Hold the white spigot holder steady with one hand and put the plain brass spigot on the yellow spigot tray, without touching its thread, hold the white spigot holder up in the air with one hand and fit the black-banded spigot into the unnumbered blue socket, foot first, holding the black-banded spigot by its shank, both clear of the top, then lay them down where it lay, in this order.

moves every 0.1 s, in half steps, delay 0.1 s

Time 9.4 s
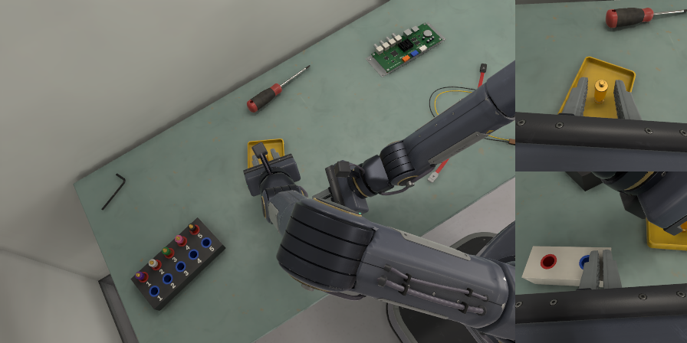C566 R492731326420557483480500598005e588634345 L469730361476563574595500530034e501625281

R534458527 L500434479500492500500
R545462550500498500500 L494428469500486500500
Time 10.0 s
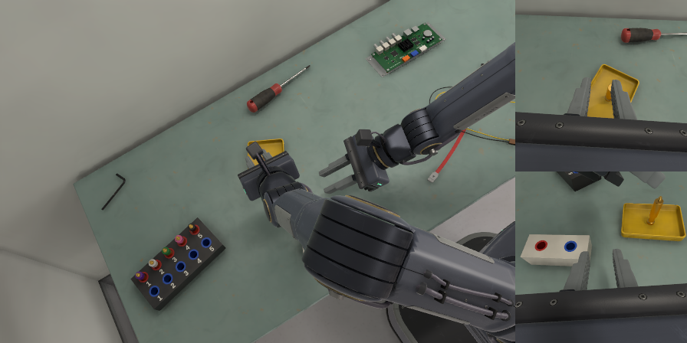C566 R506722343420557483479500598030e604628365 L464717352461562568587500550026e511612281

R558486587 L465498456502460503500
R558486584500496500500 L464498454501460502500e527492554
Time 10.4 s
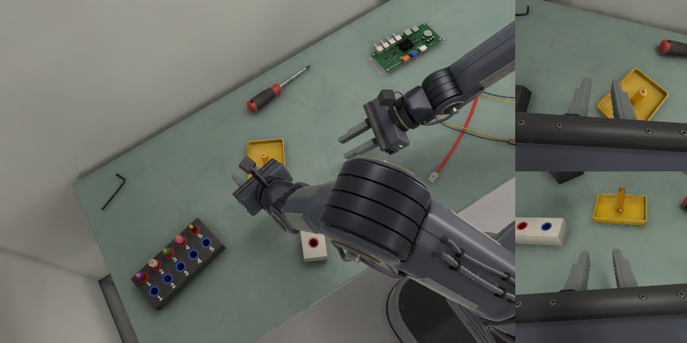C566 R517719360420557480476500597030e627639389 L456717342443561555569500572026e517610291

R552486578499500503500e630634577 L469502458499462503500e571516634
R548484571499498503500e608612546 L466496457501460502500e584536648
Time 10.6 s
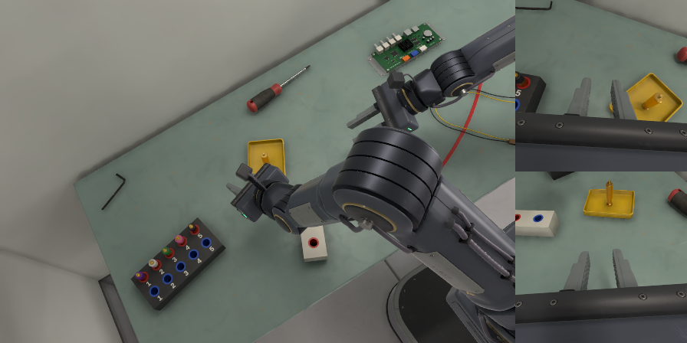C566 R522718369420557480476500597030e641653397 L452718338436561547559501580026e523611304

R539488556499498503500e576580523 L464496454502458503500e587558646
R526492536e545548511 L465496456502460503500e578570626
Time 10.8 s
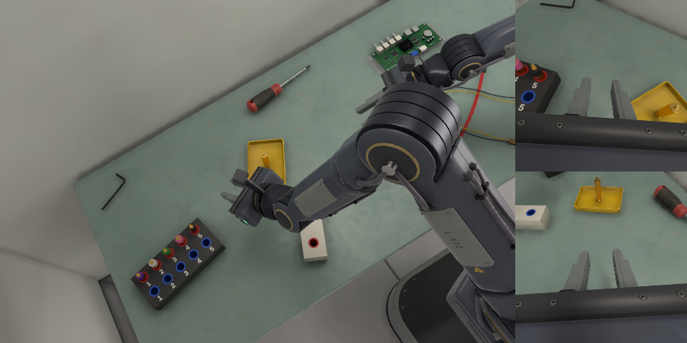C566 R527717376420556480475500597030e649661400 L449717334430560537547500588026e532616318

R513496518e521526504 L466498453502460503500e565576603
Re505510501 L467498455499460503500e549572576
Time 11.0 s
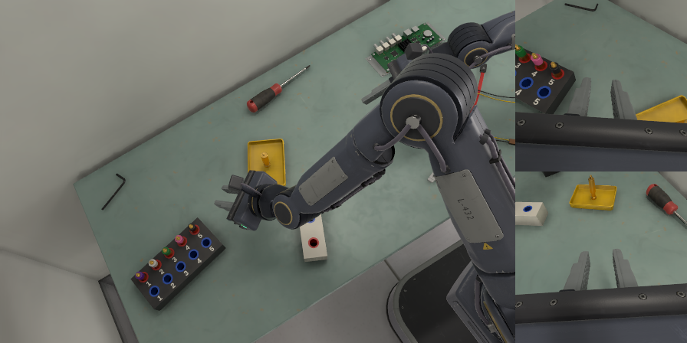C566 R529716379419555479475500597030e652664400 L445717329424559528534500594026e538623329

L468500454499460503500e535564556
L472500456501462502500e520552539
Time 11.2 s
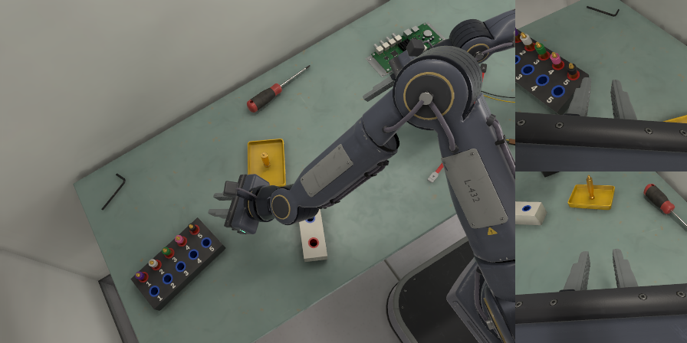C566 R529716380419555479475500597030e652664400 L441717325421559516521500598026e542630334

L478500462501468502500
L485500474499478503500
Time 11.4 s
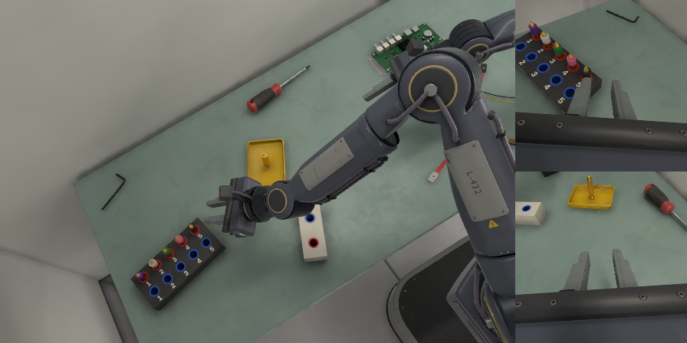C566 R529716380419555479475500597030e652664400 L438717320419558506507500600026e543633337

L493500483499488503500
R503498498
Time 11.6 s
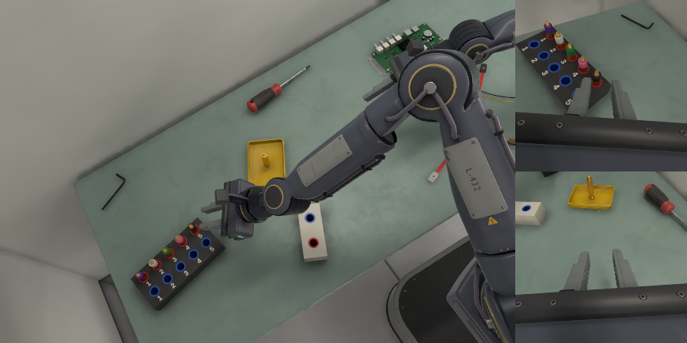C566 R529716380419555479475500597030e652664400 L437717318418557501501500600026e543635338

hold
hold
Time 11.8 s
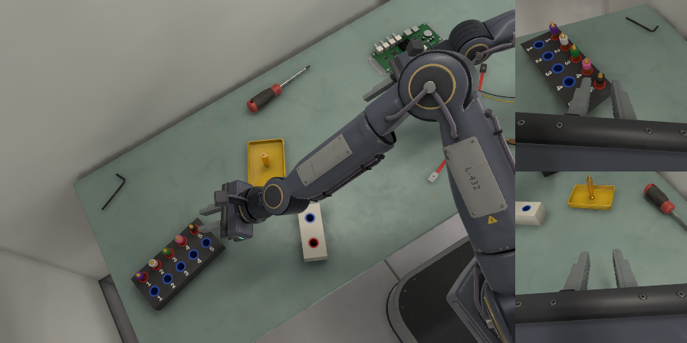C566 R530716380419555479475500597030e652663400 L437717318418557500500500600026e543636338

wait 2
R499500498
R498500497
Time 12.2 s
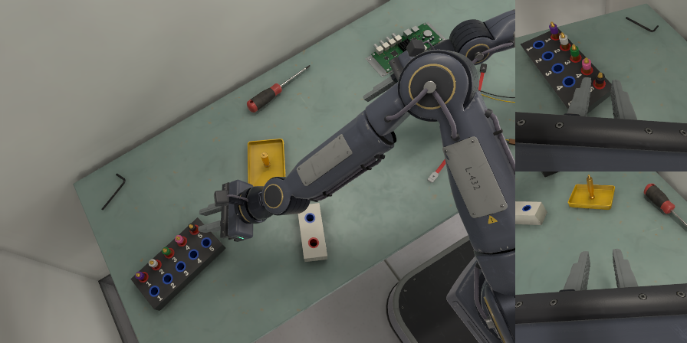C566 R530716380419555479475500597030e652664400 L437717318418557500500500600026e544636338

hold
hold
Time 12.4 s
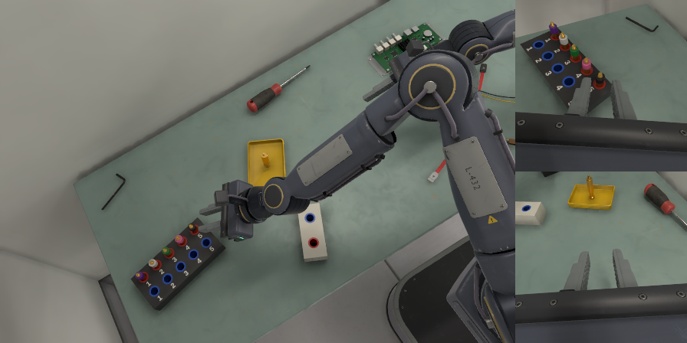C566 R529716379419555479475500597030e652664400 L437717318418557500500500600026e544636338

L495512499e493516504
L485526497501498497500e486536508
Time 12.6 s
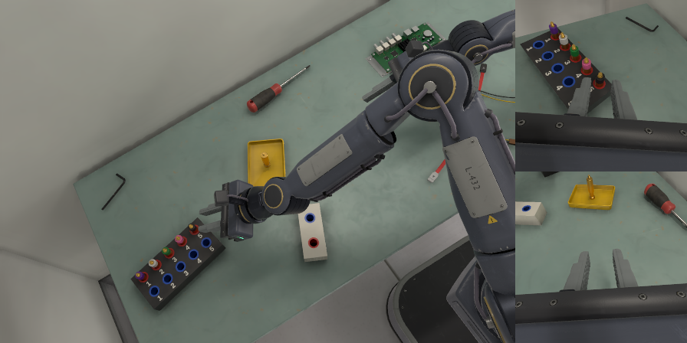C566 R529716379419555479475500597030e652664400 L437717318418557500500500600026e543637338

L475538496
L470542497e476556510
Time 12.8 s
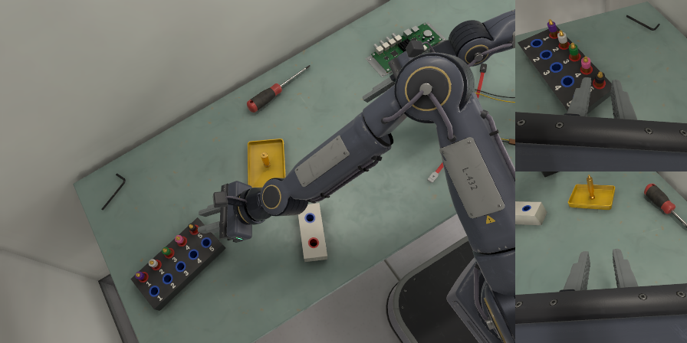C566 R529716379419555479475500597030e652664400 L435721318419558499499500600026e541641339

L470536497e476554507
L471528498e480548505
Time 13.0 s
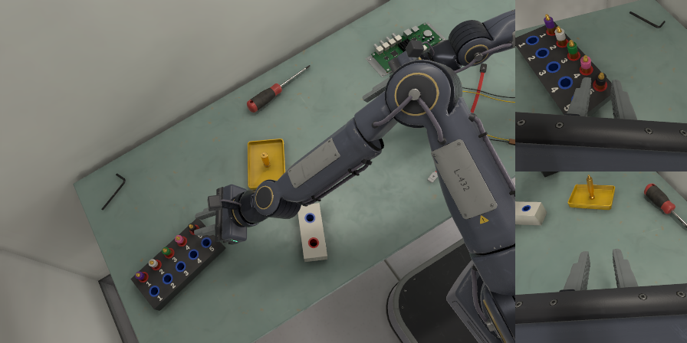C566 R529716379419555479475500597030e652663400 L431726318419558499499500600026e538647340

L478518499
L483512498
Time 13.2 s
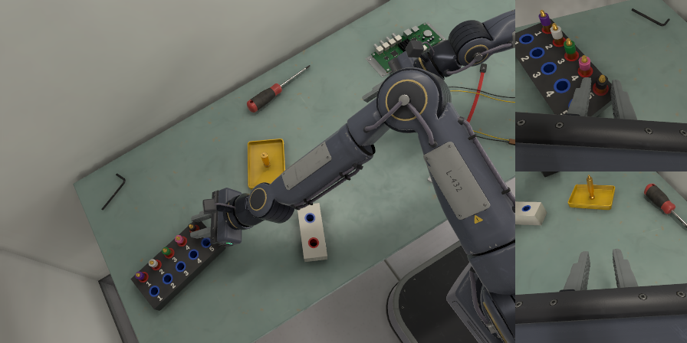C566 R529716379419555479475500597030e652663400 L428728318419558499499500600026e536651340

L492506498
hold
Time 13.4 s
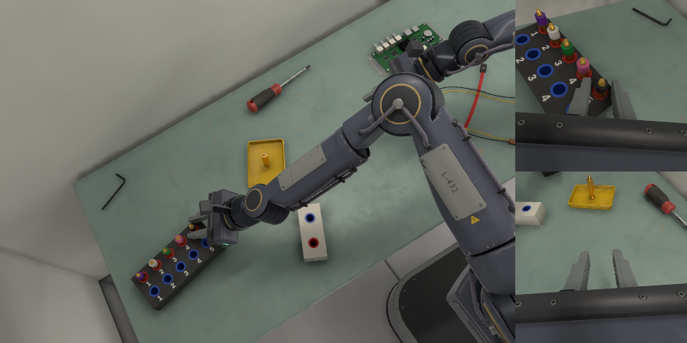C566 R529716379419555479475500597030e652663400 L426730317419558499499500600026e535652340

L502498499
L502498499500500500474
hold
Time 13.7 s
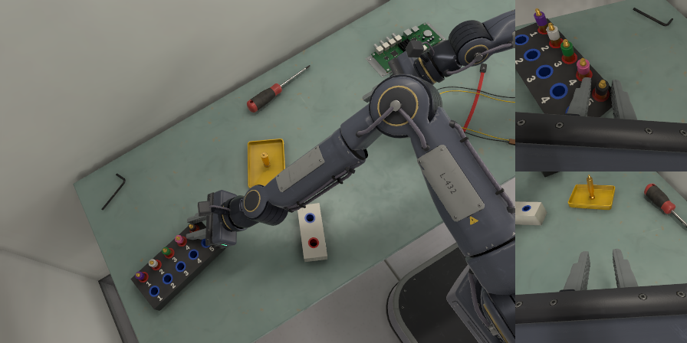C566 R529716379419555479475500597030e652663400 L426730317419558499499500600026e535652340

hold
hold
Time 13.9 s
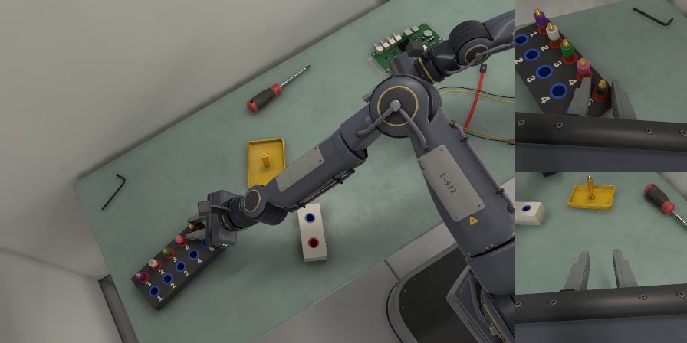C566 R529716379419555479475500597030e652663400 L426730317419558499499500600016e535652340

hold
hold
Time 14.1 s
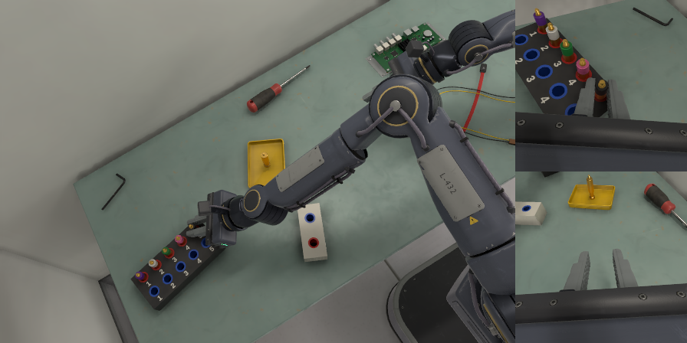C566 R529716379419555479475500597030e652664400 L426730317419558499499500600015e535652340

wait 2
L502480499e505496501
L502460499e512478500
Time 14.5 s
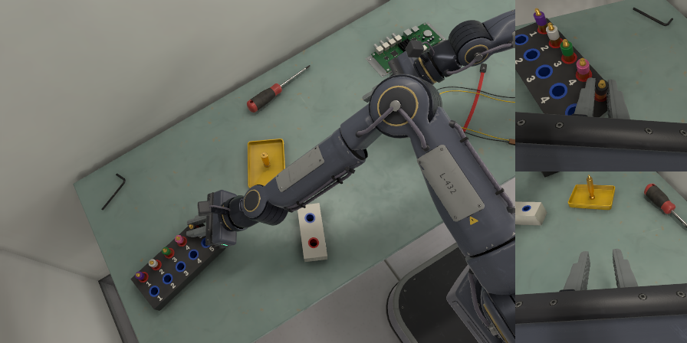C566 R529716379419555479475500597030e652664400 L426729317419558499499500600015e536651340

L504444500e509454492
L513442506501504502500e513446490
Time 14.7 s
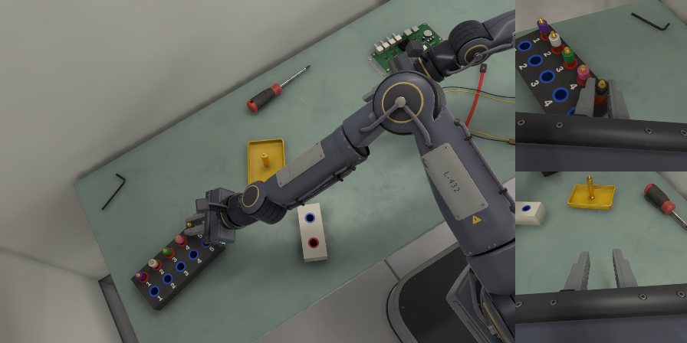C566 R529716379419555479475500597030e652664400 L426723317419558499499500600015e537647339

L542460529500516500500e539468507
L571482551500528500500e566498526
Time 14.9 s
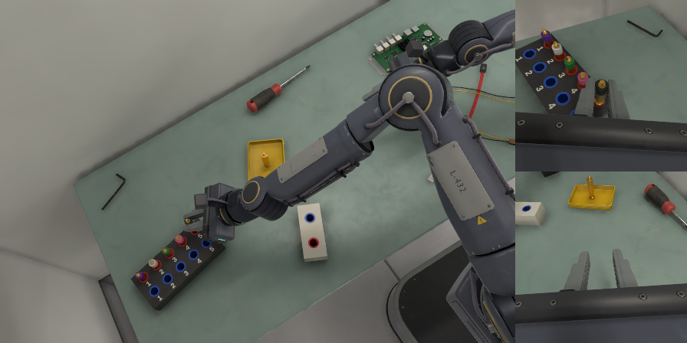C566 R529716379419555479475500597030e652664400 L430719320419558503504500600015e540643339

L590496563498536501500e580518534
L596502565499538503500
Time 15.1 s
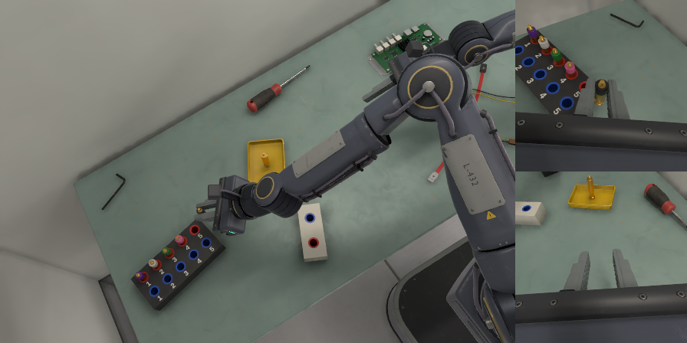C566 R529716379419555479475500597030e652664400 L439719327420558514517500599015e549644343

L596504565501536502500
L598506568500538500500
